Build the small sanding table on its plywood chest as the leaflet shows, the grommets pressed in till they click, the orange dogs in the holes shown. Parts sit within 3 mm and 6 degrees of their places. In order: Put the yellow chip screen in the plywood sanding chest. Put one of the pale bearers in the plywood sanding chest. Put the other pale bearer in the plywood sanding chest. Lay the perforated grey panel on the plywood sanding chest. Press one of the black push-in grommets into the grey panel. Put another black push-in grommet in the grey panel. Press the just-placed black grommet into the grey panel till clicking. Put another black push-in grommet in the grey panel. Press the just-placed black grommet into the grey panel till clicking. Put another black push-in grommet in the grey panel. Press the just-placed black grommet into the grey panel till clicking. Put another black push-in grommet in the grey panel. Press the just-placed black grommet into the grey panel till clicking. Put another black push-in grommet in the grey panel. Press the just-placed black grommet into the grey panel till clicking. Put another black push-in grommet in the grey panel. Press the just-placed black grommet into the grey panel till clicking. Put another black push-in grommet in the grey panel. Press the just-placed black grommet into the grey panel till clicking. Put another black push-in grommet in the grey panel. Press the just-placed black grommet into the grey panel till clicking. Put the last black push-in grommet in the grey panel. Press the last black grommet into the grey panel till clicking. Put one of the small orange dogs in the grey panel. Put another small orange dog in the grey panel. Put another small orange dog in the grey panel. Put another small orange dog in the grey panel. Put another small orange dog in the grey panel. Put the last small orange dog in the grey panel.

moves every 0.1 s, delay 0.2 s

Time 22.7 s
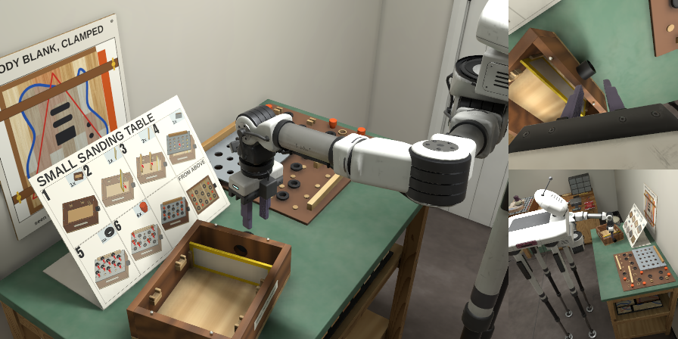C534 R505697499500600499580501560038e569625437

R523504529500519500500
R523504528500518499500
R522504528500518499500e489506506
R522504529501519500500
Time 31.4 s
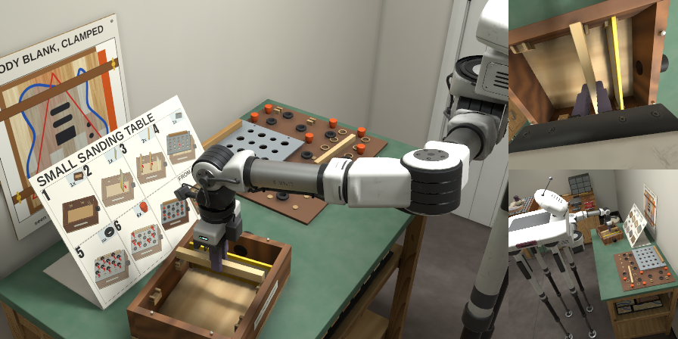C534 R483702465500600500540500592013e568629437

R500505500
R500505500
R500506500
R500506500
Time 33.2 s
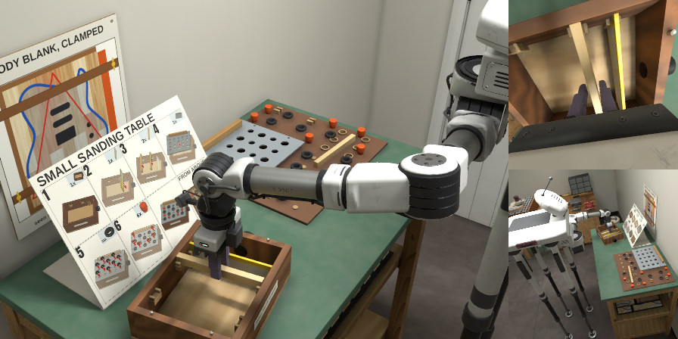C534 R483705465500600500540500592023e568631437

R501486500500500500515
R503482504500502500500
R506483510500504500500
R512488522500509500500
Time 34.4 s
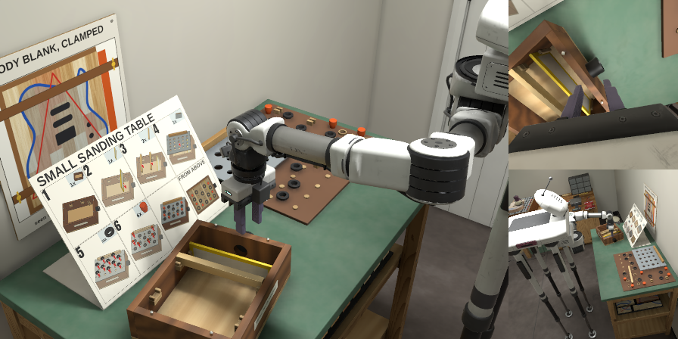C534 R502697498499600500577501564038e568624438

R526503545501519500500
R526503546500518500500
R525503546500518499500
R525504545500519499500
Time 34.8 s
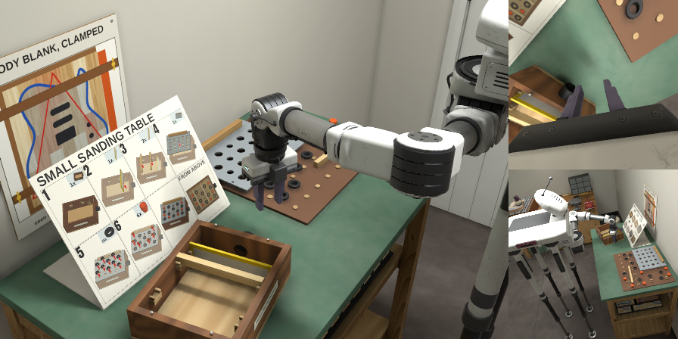C534 R511698515500600500590500544038e561623443

R526504545501519500500
R526504546501518500500e474506524
R526504546501518500500e472508529
R526504546500518500500
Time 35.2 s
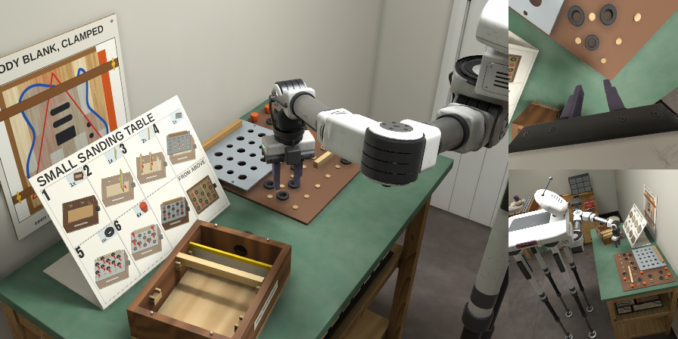C534 R522700534500600500599500517038e551624452

R526503546500518500500
R526504546501519499500
R526504546501519499500
R525504545500518500500
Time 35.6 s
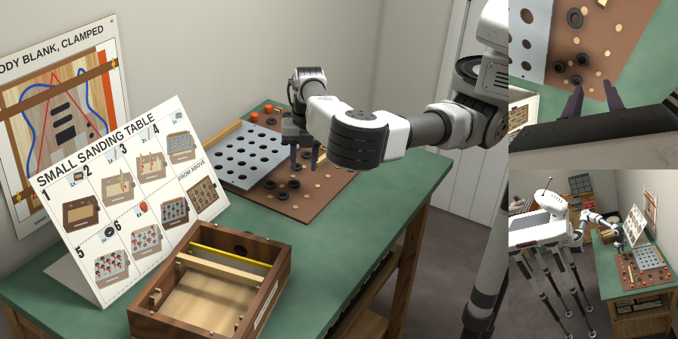C534 R535701557501600501599500486038e538626467

R526503545500518500500
R526503546501519500500
R526503546501519500500
R525503545501518500500
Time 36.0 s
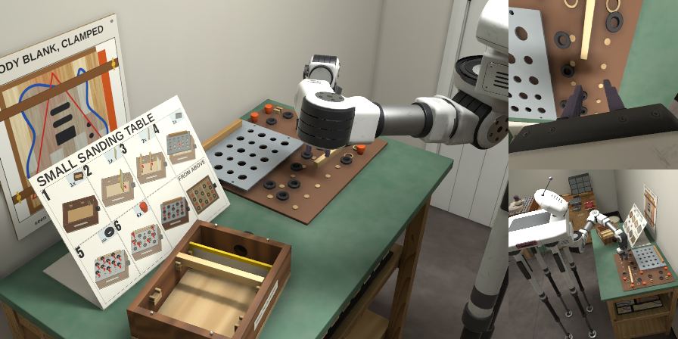C534 R545703574501600500593499463038e529627488

R525503543501517500500
R520504535501514500500
R514505524500510500500
R507506512500505500500
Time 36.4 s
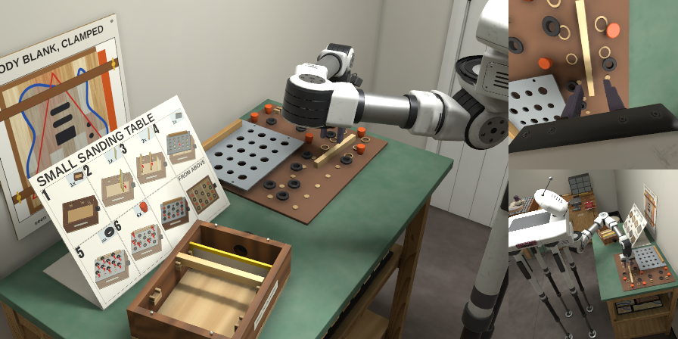C534 R556705594501600501579500438038e525629510

R502505505
R501503501
hold
hold
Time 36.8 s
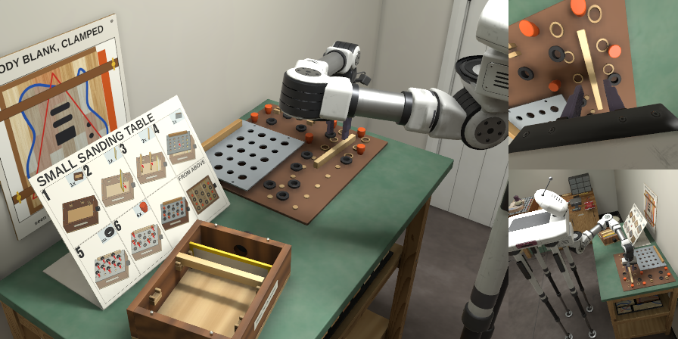C534 R558706597501600501576500435038e525631514

hold
hold
R499506500500501500491
R498514500
R498523500
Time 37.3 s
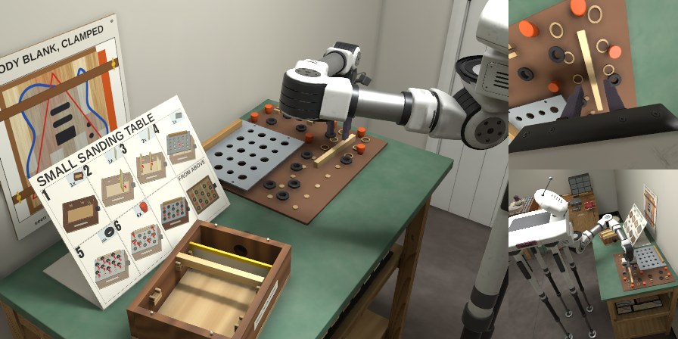C534 R558708597501600501575500434038e525631514

R498527500
R499524500e498516500
R500517500
R500509500
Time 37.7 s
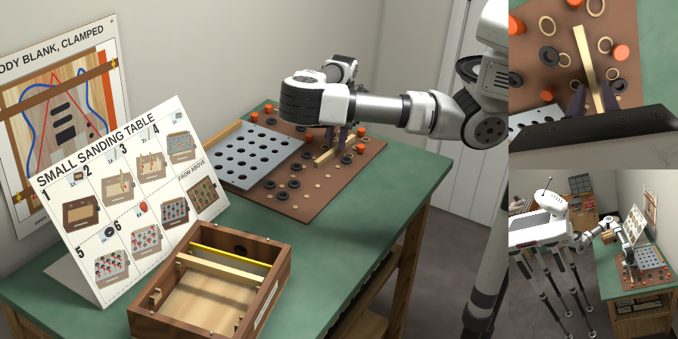C534 R557719597501600501575500434029e524637515

hold
hold
R500501500500500500471
hold
hold
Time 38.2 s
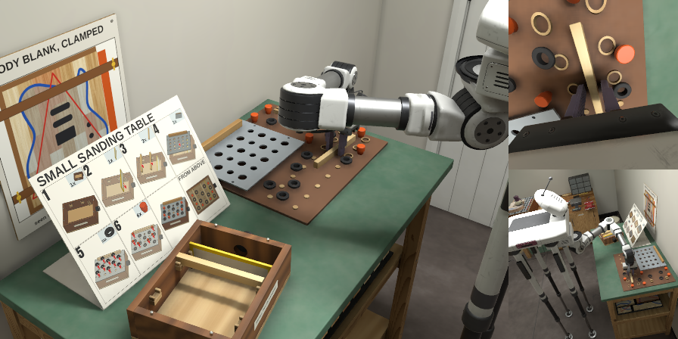C534 R557720597501600501575500434029e524638515

hold
hold
hold
hold
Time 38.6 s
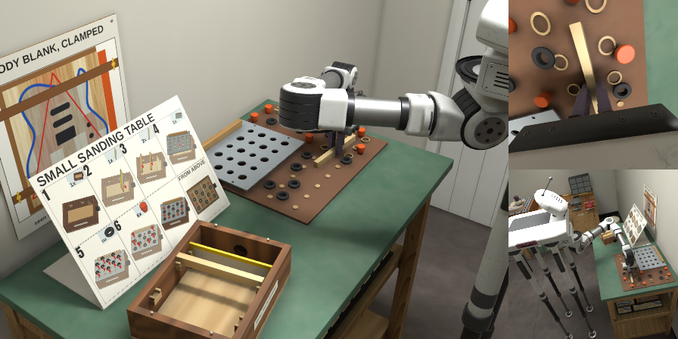C534 R557720597501600501575500434013e524639515

hold
R500493500
R499486498500499500500
R495483491500497500500
R490484482500494499500
R483486469500489499500
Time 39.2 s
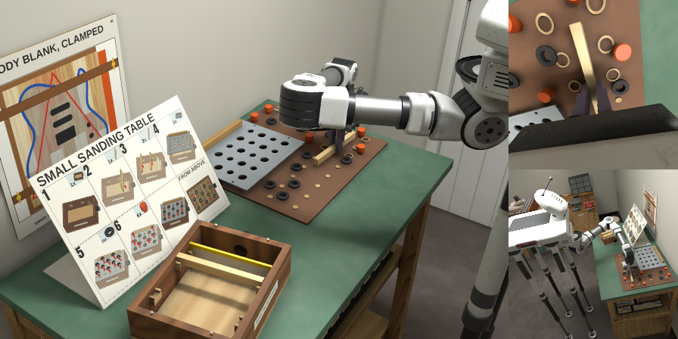C534 R556715596501600501577500436013e524636513

R477489458500485500500
R475490453500484500500
R474490451499484500500
R473490451499483500500
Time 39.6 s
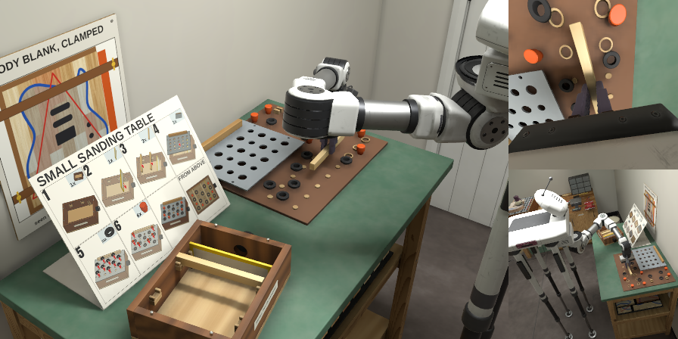C534 R546709577501600502589500454013e527631492

R473490451499483500500
R474490451500483500500
R474490451500483500500
R473490451499483500500
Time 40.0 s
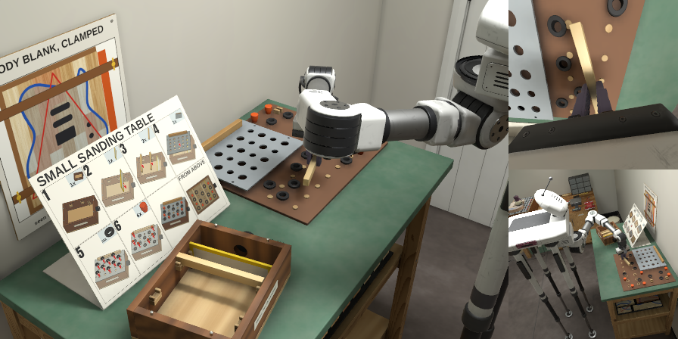C534 R536706558501600502597500475013e537627469

R473490451499483500500e530496462
R473491451499483500500
R474491451500484500500
R474490452500484500500
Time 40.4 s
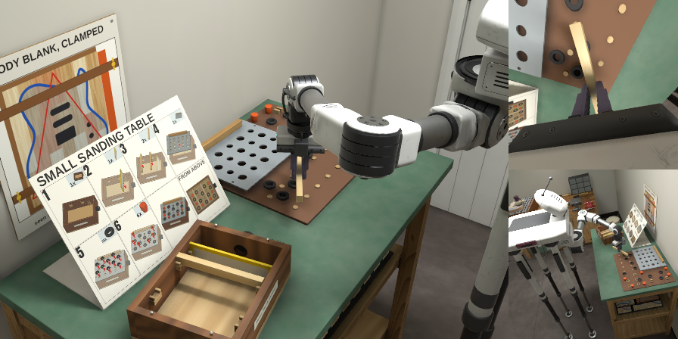C534 R523701535501600501600499504013e550625452

R474489452499483500500
R473490451499483500500
R473491451500483500500
R473492451500483500500
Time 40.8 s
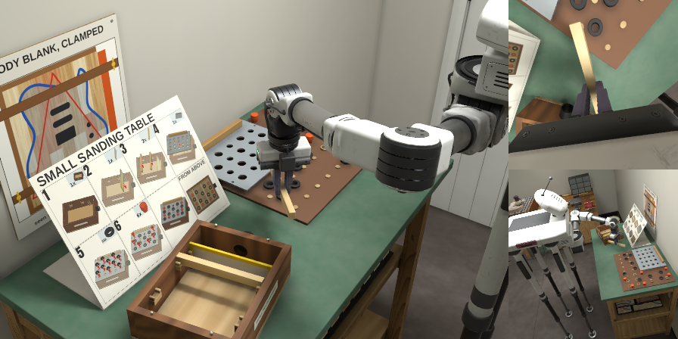C534 R513697517500600501597499525013e563623442

R473494451499483501500
R473496451499483501500
R474498451500483500500
R474499451500483500500
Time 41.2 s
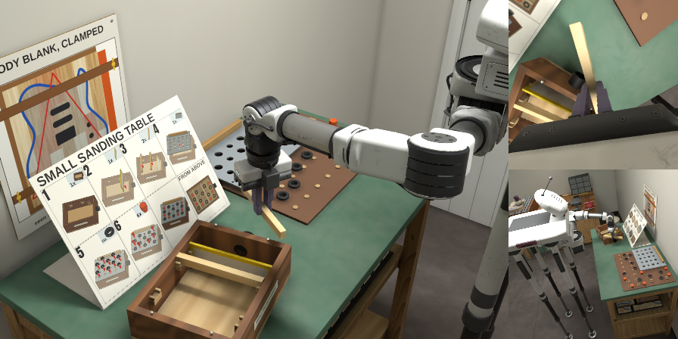C534 R500694493500600501586500552013e570622437

R473500451499483500500
R473500451499483500500
R473500451499483501500
R473500451499483501500
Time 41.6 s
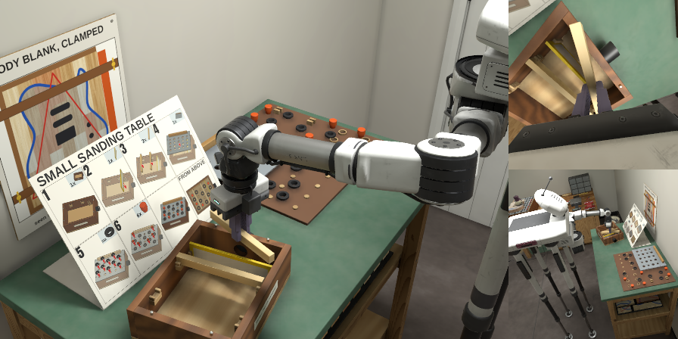C534 R489694471500600501570499572013e572624436

R473500452500483501500
R473501453500483500500
R475502455499484500500
R480503465499488501500
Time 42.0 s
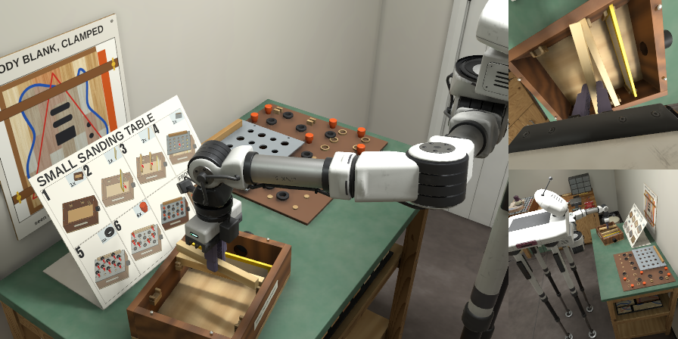C534 R479695453500600501552499586013e568627437

R487505477499492501500
R493507489
R497506497500498500500
R499503500
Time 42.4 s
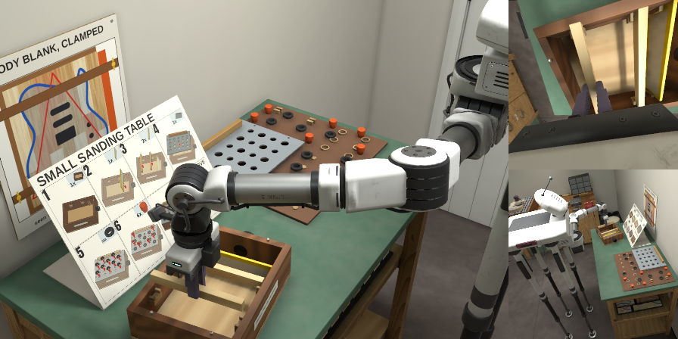C534 R473697442500600500540500592013e563630440

hold
hold
R500500500
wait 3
R500501500
R500503498500501500500
R500504498
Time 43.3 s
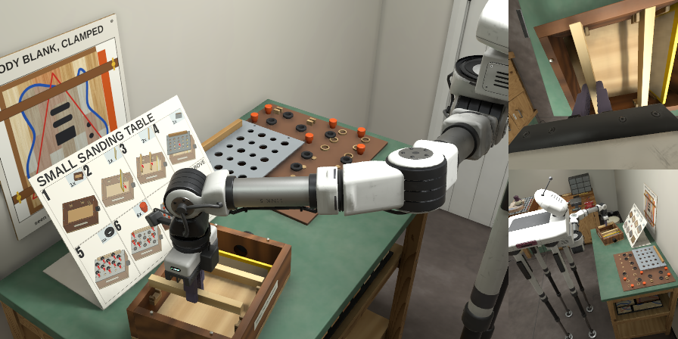C534 R473698442500600500539500592013e563630440

R500505499
R500505500
R500506500
R500506500
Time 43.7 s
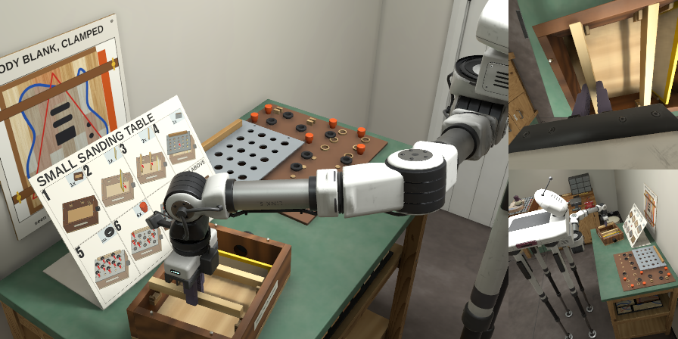C534 R473699441500600500540500592013e563631439

R500505500
R500505500
R501505500
R501505500
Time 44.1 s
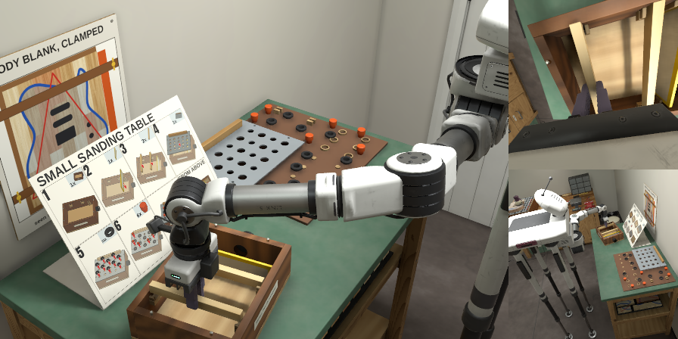C534 R473702441499600500540500592013e563632439

R500505500
R500500500
hold
hold
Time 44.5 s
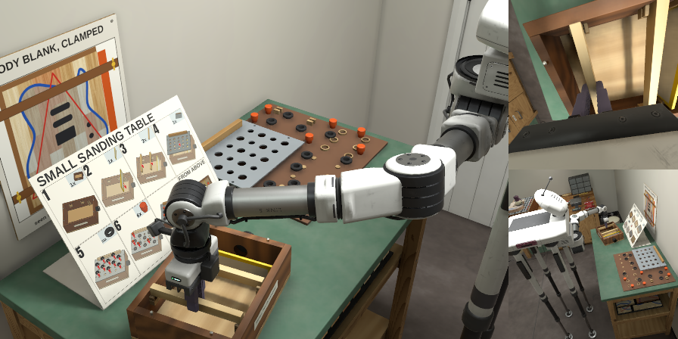C534 R473703441500600500540500592013e563633440

R500499500
hold
hold
hold
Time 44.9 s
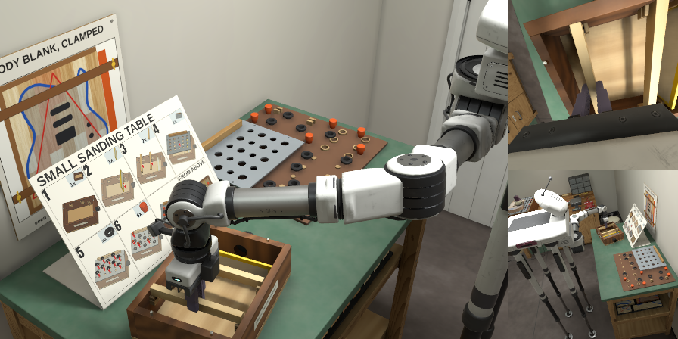C534 R473703441500600500540500592013e563633439

R500498500500499500500
R500498501
R500501501
R500504500
R500505500
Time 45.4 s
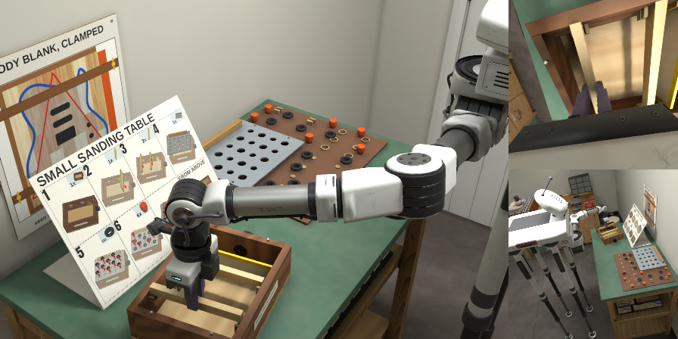C534 R473703441500600500539500592013e563633439

R500505500
R500505500
R500504500
hold
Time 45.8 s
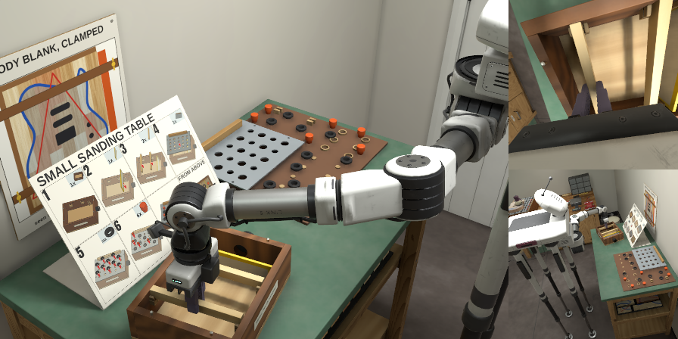C534 R473705441499600500539500592013e563634439

R500500500
hold
hold
hold
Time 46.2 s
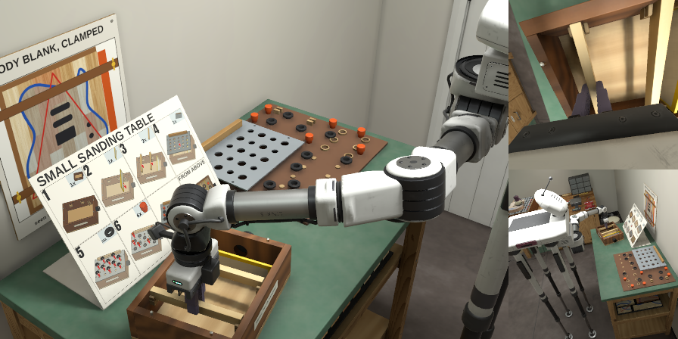C534 R473705441499600500539500592013e563634439

hold
hold
R500500500500500500510
hold
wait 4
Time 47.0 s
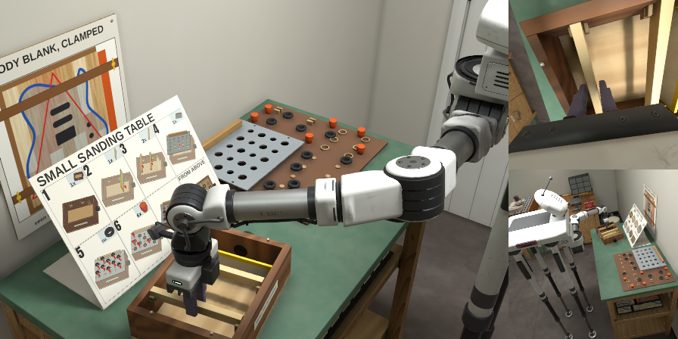C534 R473705441499600500539500592023e563634439

R500493500
R500486501500500500515
R501481506500499500500
R503481513500497500500
R506486526500494500500
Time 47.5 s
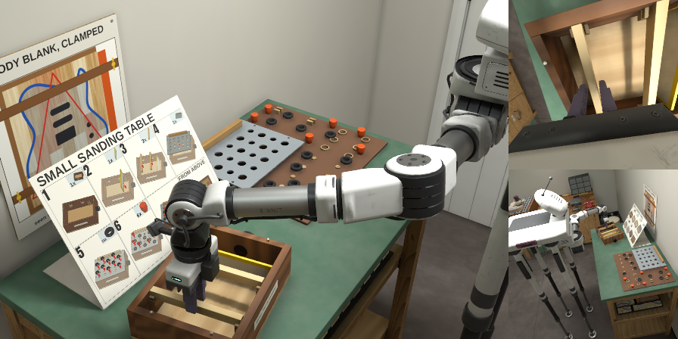C534 R473701442499600500539500592023e563631439

R508493539500491500500
R510497548500489500500
R511497552500488499500
R511497554500488499500
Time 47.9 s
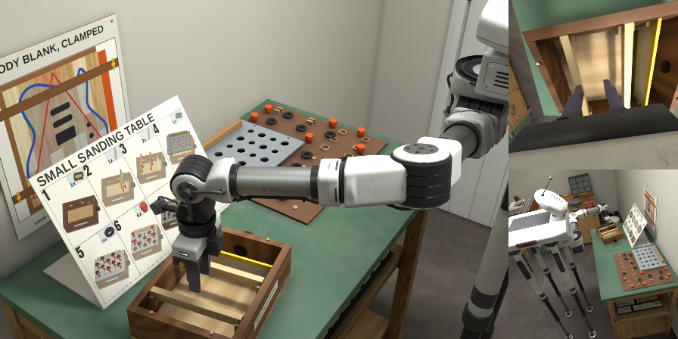C534 R476696455499600500529500596038e565626439

R511498555500488500500
R511498554500487500500
R511499554501487500500
R511500554501488500500
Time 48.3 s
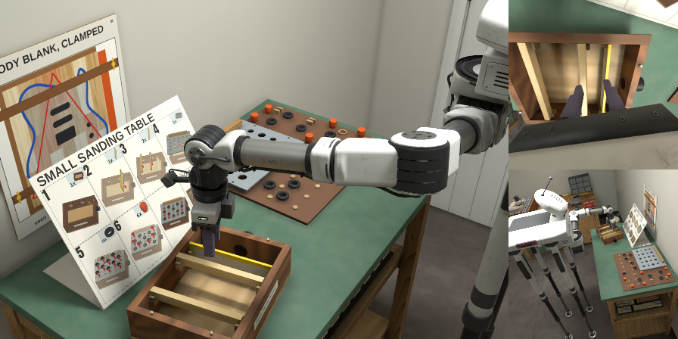C534 R480695478499600499511501599038e562621443

R512500554501488500500
R512501554500488499500
R511503554500487499500
R511504554501487500500
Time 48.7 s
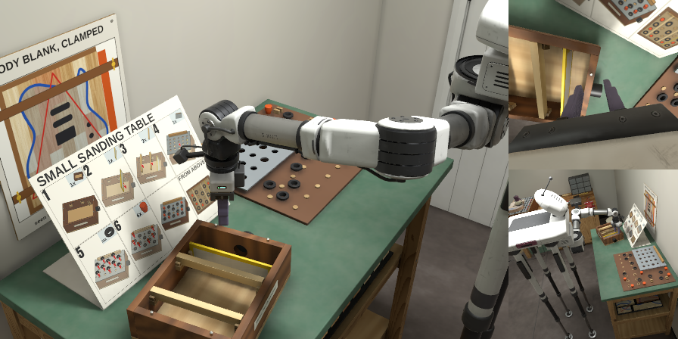C534 R485695501500600500493500600038e556618449

R511504554501488500500
R511504554500488500500
R510505554500488500500
R507505554500488500500
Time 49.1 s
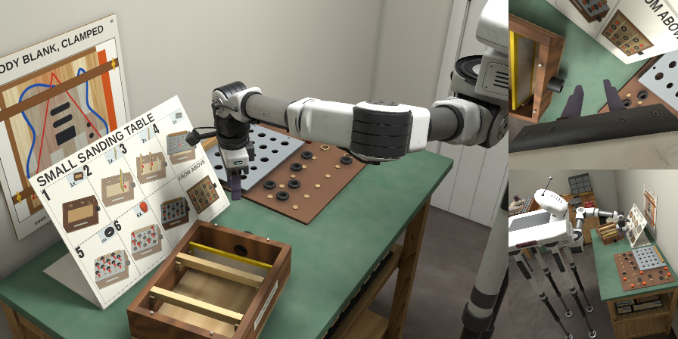C534 R491697527500600500472500596038e547616460

R505505554501488500500
R502504555501487500500
R499505555500487500500
R495505555500488500500
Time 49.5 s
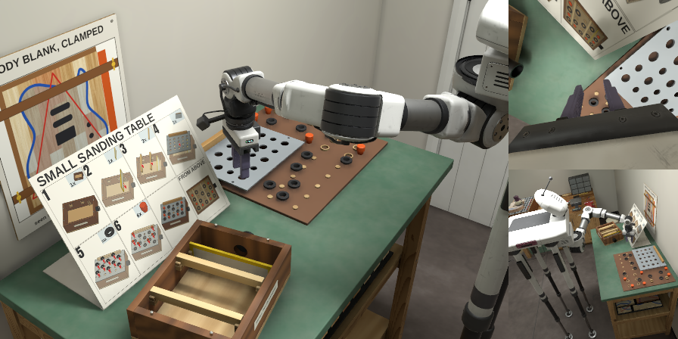C534 R493699550501600500455500589038e537617475

R492505555501488500500
R489504554501488500500
R485504553500488500500
R482504552500488500500
